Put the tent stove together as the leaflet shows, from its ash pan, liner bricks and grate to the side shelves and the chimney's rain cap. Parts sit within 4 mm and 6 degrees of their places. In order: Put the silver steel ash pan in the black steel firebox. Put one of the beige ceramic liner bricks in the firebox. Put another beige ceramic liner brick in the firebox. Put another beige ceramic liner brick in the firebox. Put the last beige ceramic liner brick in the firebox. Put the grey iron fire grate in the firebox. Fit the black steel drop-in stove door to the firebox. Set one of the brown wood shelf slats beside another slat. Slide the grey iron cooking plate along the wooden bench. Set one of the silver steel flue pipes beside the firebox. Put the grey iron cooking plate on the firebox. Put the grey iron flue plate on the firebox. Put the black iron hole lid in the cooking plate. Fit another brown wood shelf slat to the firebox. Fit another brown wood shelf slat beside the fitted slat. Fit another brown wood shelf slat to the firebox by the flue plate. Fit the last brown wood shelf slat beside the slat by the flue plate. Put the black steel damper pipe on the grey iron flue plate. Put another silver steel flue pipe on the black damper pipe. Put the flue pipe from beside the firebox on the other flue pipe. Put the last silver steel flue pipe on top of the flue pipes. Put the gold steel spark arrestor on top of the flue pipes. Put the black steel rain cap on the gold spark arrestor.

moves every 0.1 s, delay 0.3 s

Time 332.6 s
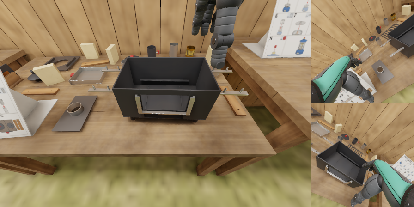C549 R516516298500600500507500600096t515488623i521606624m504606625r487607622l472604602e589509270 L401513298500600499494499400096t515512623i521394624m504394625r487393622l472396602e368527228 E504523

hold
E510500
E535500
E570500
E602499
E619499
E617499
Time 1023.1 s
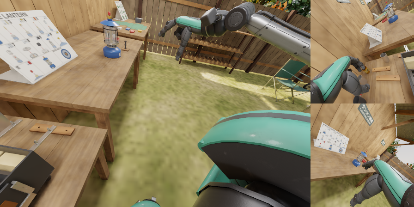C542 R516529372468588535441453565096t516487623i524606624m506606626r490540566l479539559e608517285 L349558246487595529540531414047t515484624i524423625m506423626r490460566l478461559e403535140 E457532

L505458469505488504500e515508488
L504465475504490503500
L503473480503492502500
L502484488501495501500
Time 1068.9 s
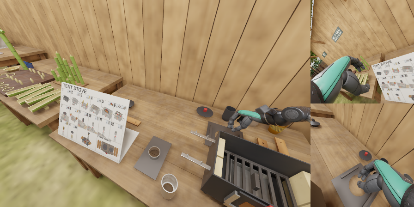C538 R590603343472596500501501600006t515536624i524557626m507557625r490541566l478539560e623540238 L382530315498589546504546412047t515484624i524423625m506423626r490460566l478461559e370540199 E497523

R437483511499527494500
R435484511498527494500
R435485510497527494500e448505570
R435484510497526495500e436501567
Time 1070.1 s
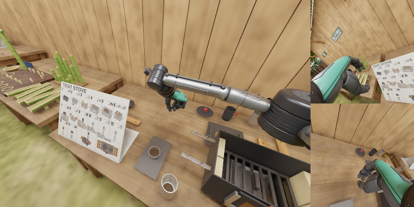C538 R515585355497600505588500547006t515536624i524557626m507557625r490541566l478539560e566539295 L382530315498589546504546412047t515484624i524423625m506423626r490460566l478461559e371540199 E497523

R479512504499509500500e455512489
R491508502
R499502501
R501500500501500500500
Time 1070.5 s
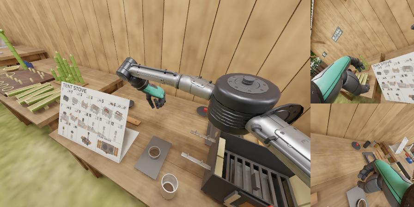C538 R496585358500600500598500522006t515536624i524557626m507557625r490541566l478539560e533534294 L382530315498589546504546412047t515484624i524423625m506423626r490460566l478461559e371540199 E497523

hold
R500500500
B500500497
B501498488
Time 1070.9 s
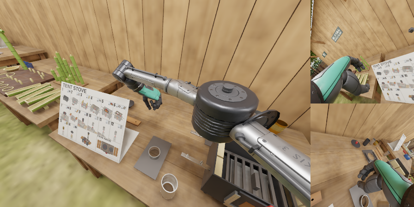C538 R494587358500600500598500519006t515536624i524557626m507557625r490541566l478539560e528536293 L382529315498589546504546412047t515484624i524423625m506423626r490460566l478461559e370540199 E497523

B502496476
B503493462
B503491450
B504489440
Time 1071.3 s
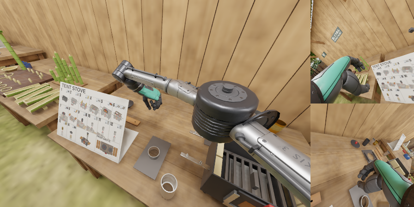C538 R494587358500600500598499519006t515536624i524557626m507557625r490541566l478539560e528536293 L382530315498588547504547412047t515484624i524423625m506423626r490460566l478461559e371540199 E497523

B504488432
B505487425
B505486420
B505486419
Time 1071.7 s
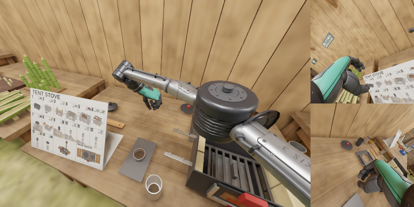C538 R494588358500600500598500519006t515536624i524557626m507557625r490541566l478539560e528536293 L382530315498589546504546412047t515484624i524423625m506423626r490460566l478461559e371540199 E497523

B504486420
B505486424
B505487429
B504489437
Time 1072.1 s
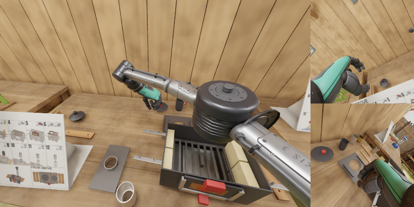C538 R494588358500600500598500519006t515536624i524557626m507557625r490541566l478539560e528536293 L382530315498589546504546411047t515484624i524423625m506423626r490460566l478461559e371540198 E497523

B503491447
B503493459
B502495472
B501498486
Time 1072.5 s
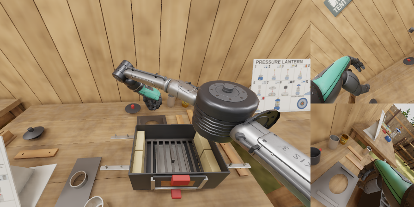C538 R494588358500600500598500519006t515536624i524557626m507557625r490541566l478539560e528536292 L382529315498589546504546411047t515484624i524423625m506423626r490460566l478461559e370540198 E497523

hold
hold
hold
hold
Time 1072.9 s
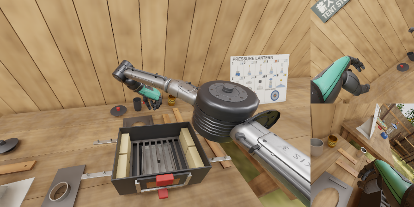C538 R493588358500600500598500519006t515536624i524557626m507557625r490541566l478539560e528536293 L382529315498589546504546411047t515484624i524423625m506423626r490460566l478461559e370540199 E497523

hold
R500505500e501512502 L500505501e501496496
R499515500499500500500e504528506 L499514502499500500500e504493491
R500526500e508534512 L500524502e506495489
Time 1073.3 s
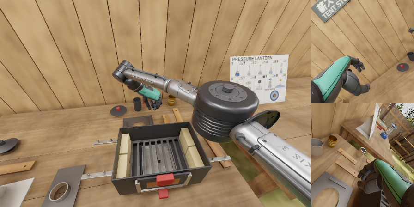C538 R494587358500600500598500519006t515536624i524557626m507557625r490541566l478539560e528536293 L382530315498589546504546412047t515484624i524423625m506423626r490460566l478461559e371540199 E497523

R501529502e512527515 L501527502e509499489
R501524502e513517515 L501523501e511501489
R500516499e512513514 L500517498e511503491
R500505498501500500500e509505510 L500506496501500500500e510500492
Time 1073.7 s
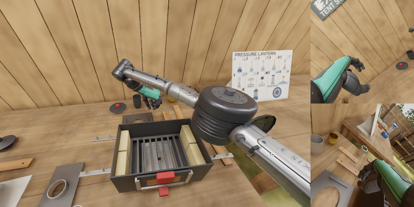C539 R494588356500600499598500519006t515536624i524557626m507557625r490541566l478539560e530539293 L382530313498589545504545411047t515484624i524423625m506423626r490460566l478461559e372532194 E497523

R501497499 Le506496494
L500496498501500500500
L500499498
hold
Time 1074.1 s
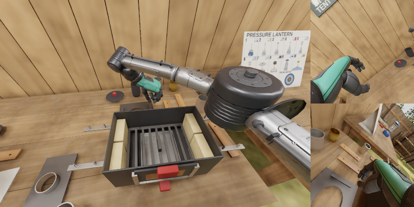C543 R494583349500600500598500518006t515536624i524557626m507557625r490541566l478539560e535532291 L383524307498589546504546411047t515484624i524423625m506423626r490460566l478461559e377520183 E497523

hold
Le498505502
Le494515506
Le492522508
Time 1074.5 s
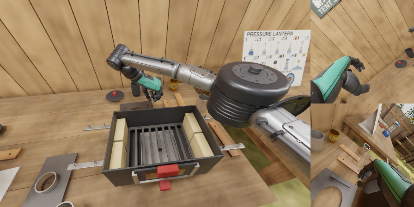C543 R494582349500600500598500519006t515536624i524557626m507557625r490541566l478539560e535531292 L383524306498589547504547412047t515484624i524423625m506423626r490460566l478461559e377519183 E497523

Le492523511
Le493522511
Le493523512
Le495519511
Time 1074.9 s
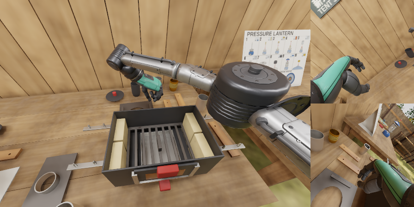C543 R494582349500600500598500518006t515536624i524557626m507557625r490541566l478539560e535531292 L383524306498588547504547412047t515484624i524423625m506423626r490460566l478461559e375524184 E497523

Le496517510
Le496518511
Le496518511
Le497515510
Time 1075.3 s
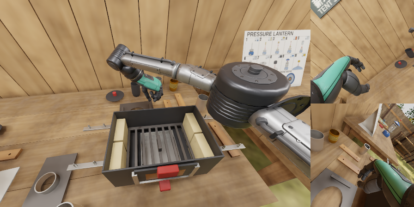C543 R494582349500600500598500519006t515536624i524557626m507557625r490541566l478539560e535531292 L383524306498588547504547412047t515484624i524423625m506423626r490460566l478461559e373533189 E497523

Re501502500 Le498515511
R500500500 Le499514511
L500499500e499513511
Le499514510
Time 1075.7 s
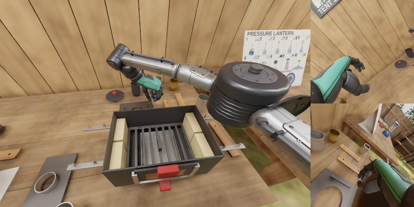C543 R494582349500600500598500519006t515536624i524557626m507557625r490541566l478539560e535531292 L383523306498588547504547412047t515484624i524423625m506423626r490460566l478461559e372539193 E497523

Le499515511
hold
hold
hold
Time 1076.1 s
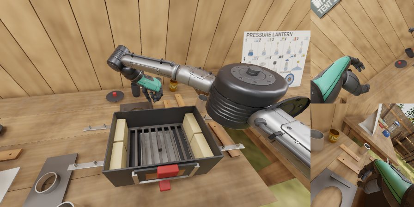C543 R494582349500600500598500519006t515536624i524557626m507557625r490541566l478539560e535532292 L383524307498589546504547412047t515484624i524423625m506423626r490460566l478461559e371545198 E497523

hold
hold
L508507507498505500500t500497500i500503500m500503500
L518514514497511500500t500495500i500505500m500505500e498487501
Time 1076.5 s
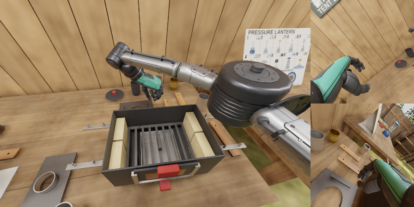C543 R494581349500600500598500518006t515536624i524557626m507557625r490541566l478539560e535531292 L383523306498589546504546412047t515484624i524423625m506423626r490460566l478461559e371546199 E497523

L526522522495516500500t500495500i500505500m500506500e496481504
L531527526494518500500t500495500i500505500m500505500
L536533530493521501500t500496500
L539535534493523502500t500496499i499503499m500503499
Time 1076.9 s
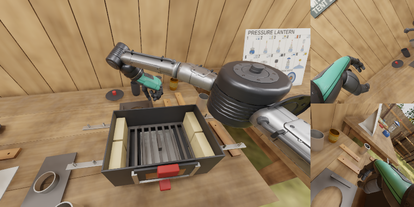C543 R494581349500600500598500518006t515536624i524557626m507557625r490541566l478539560e535531292 L386526309501590544498544410042t515482624i524425625m506425626r490460566l478461559e370545200 E497523

L541537535493524503500t501486497i499507499m500507498r500499498l501500498
L541537535493524503500t500498500i500501500m500502500r499500500l501500500
L542537535494524504500t500493499i500504500m500503499r500500499l500500499
L542537535494524504500t499506502i500497501m500496501r500500501l500500501e508478555
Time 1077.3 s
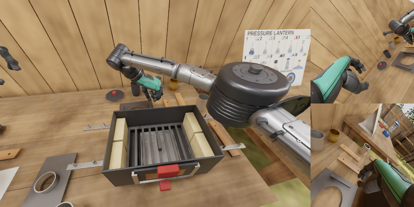C543 R494582349500600500598500518006t515536624i524557626m507557625r490541566l478539560e535531292 L401539320511594533471535411031t515477624i524430625m506430625r490460566l478461559e368536208 E497523

L543537535494524505500r500500501l500500501e514479558
L542537535495524506500t500506501
L543538535496524507500
L543538535496524506500
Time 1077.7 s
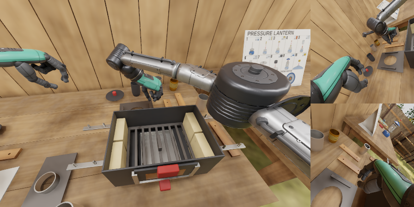C543 R494582349500600500598500518006t515536624i524557626m507557625r490541566l478539560e535531292 L418555334515597518441524423021t515470624i523434625m506434624r490460565l479461559e370527229 E497523

L543538533496524507500
L541538532497523507500e550510558
L536537528499520506500e550513549
L530535523499517505500
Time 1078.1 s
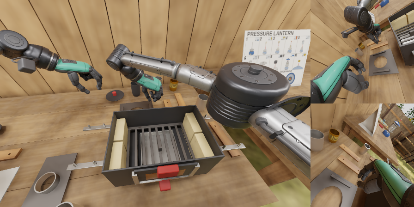C543 R494582349500600500598500518006t515536624i524557626m507557625r490541566l478539560e535532292 L435571348511599506416513447030t515476625i523431626m506431625r490460566l479461560e381524255 E497523

L521533515500513504500
L514528510500509503500
L506517505
L502506501501502501500
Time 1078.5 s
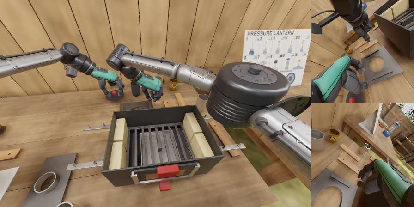C543 R494582349500600500598500518006t515536624i524557626m507557625r490541566l478539560e535531292 L449586359503600500404503473030t515476625i523431626m506431625r490460566l479461560e401529276 E497523

L499500500501500501500
hold
L500499500
hold
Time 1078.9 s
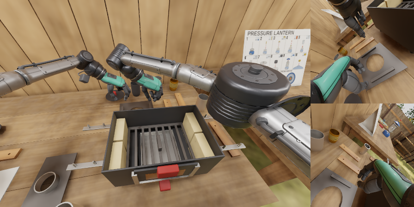C543 R494582349500600500598500518006t515536624i524557626m507557625r490541566l478539560e535531291 L453594362501600500402501482030t515476625i523431626m506431625r490460566l479461560e409534281 E497523

hold
hold
L501499500
hold
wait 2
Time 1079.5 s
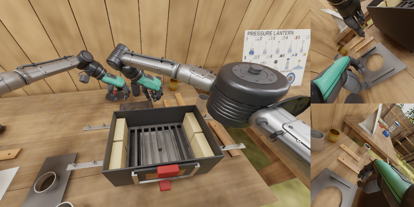C543 R494582349500600500598500518006t515536624i524557626m507557625r490541566l478539560e535531292 L453594362500600500402500481030t515476625i523431626m506431625r490460566l479461560e409534281 E497523

R500509499t500494500i500506500m500506500 L500508498
R499519499t500489500i500511500m500511500 L501517497500501500500
R499530500500501500500t500489500i500511500m500511500 L501525497
R498534500 L501527499e504510501
R498537500 L500526499
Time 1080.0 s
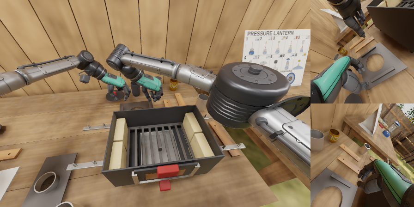C543 R494583349500600500598500518008t515535624i524558626m507558625r490541566l478539560e535532292 L453595362500600500402500481030t515476625i523431626m506431625r490460566l479461560e409535281 E497523

R499536499 L500521499
R500531499 L500516500
R500526499e495510497 L501511500
R499519500 L500506500
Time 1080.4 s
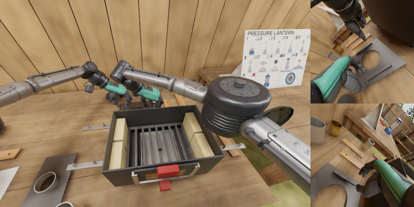C543 R493596349500600500598500518029t515525624i524569626m507569625r490541566l478539560e533539291 L453606361500600500402500482030t515476625i523431626m506431625r490460566l479461560e411539281 E497523

R500513500
R500506500
hold
R500500500 Li501500500
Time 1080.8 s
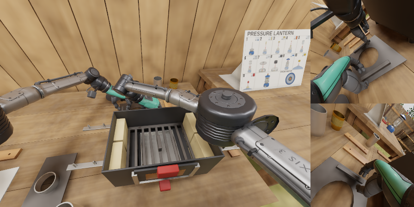C543 R493608349500600500598500517030t515524624i524569626m507569625r490541566l478539560e530544290 L454611361500600500402500482030t515476625i523431626m506431625r490460566l479461560e412542282 E497523

hold
Rt500503500i500496500m500497500 Lt500496500i500504500m500503500
Rt500505500i500494500m500495500 Lt500494500i500506500m500505500
Rt500505500i500494500 Li500506500m500505500
Rt500505500i500493499m500495500 L500501499t500495500i500501499m500505500
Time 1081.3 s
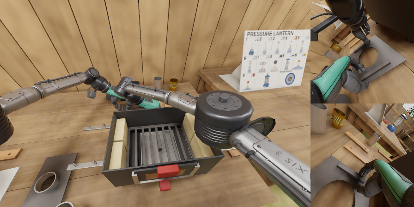C543 R493610349500600500598500518030t515525624i524569626m507569625r490541566l478539560e530545289 L453611361500600500402500482030t515476625i524431626m506431625r490460566l479461560e412542282 E497523

Rt500504500i500494499m500495500 Lt500495500m500505500
Rt500504500i500498500m500495500 Lt500495500m500505500
Rt500504500i500499500m500498500 Lt500494500m500505500
Rt500504500i500500499m499500500 Lt500493499m500505500
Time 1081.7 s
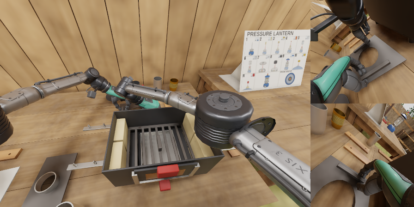C543 R493610349500600500598500517017t515530624i524562626m507563625r490541566l478539560e530545290 L453611361500600500402500482019t515471625i524435625m506437625r490460566l479461560e412542282 E497523

Rt500504500 Lt500498499i500499500m500505500
Rt500504500 Lm500505500
Rt500504500i500501500 Lt501489497i499503500m500503498
Rt500501499m500498499 Lt502474491i499510498m499509495r500500497l500500498
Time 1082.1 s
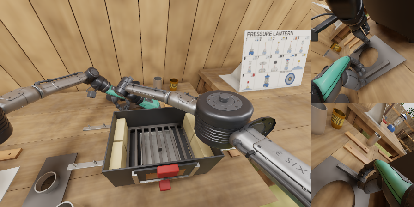C543 R494610349500600500598500517011t515535624i524562625m506562626r490541566l478539560e530545290 L453611361500600500402500482015t515468625i524433625m506443626r490460566l479461560e412542282 E497523

Rt501514494i499493498m500492496r500500499l501500498 Lt505461482i498517495m499515491l501500497
Rt503527487i498486495m499485493r500500497 Lt505461480i498515494m499518489r500500497
Rt505535481i497481493m499480490l501500497 Lm498520488r500500497l501499497
Rt505533482r500500497 Lr500500497
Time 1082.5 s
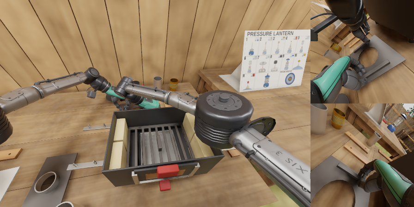C543 R493610349500600500598500518010t515538624i524563625m506562626r490541566l478539560e530545290 L453611361500600500402500482009t515465624i523440624m506443626r490460565l478461558e412542282 E497523

Rr499500497l501500497 Lr500500497l500500498
Ri496483493 Lr500500497l500500498
Rr500500497l500500498
Rl500500498 Lm498521488r500499497l500499498
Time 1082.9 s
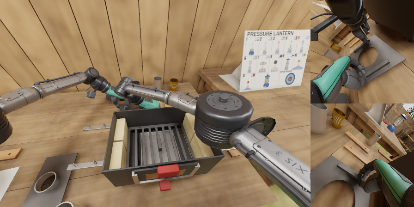C543 R493610349500600500598500518006t515540623i524560625m506561625r491540563l479539557e530545289 L453611361500600500402500482006t515464624i522443623m507443625r490460561l479460555e412542282 E497523

Rr500501497l500500498
hold
R501499500t505533482r500501498l500501498 Lr500499499l500499499
hold
hold
